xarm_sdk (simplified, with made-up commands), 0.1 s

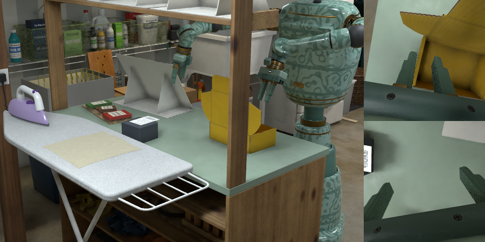R 605 -347 1047, 10 -19 -98, -89 -46 0, 107. L 577 137 1044, 45 -2 -89, -3 -100 1, 26. Base. Camera 2196 1419 1614, -64 -70 -31, -74 68 0
right.set_servo_cartesian([605.4, -346.9, 1047.3, 179.9, -12.4, -62.7])
right.set_gripper_position(823)
left.set_servo_cartesian([576.9, 137.0, 1044.4, 179.6, -26.8, -1.6])
left.set_gripper_position(199)
base.move(0.0, 0.0, 0.0)

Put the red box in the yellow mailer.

right.set_servo_cartesian([605.6, -347.4, 1047.1, 179.9, -12.4, -62.7])
left.set_servo_cartesian([577.0, 136.9, 1044.2, 179.7, -26.8, -1.7])
base.move(-7.0, -14.0, 1.5)
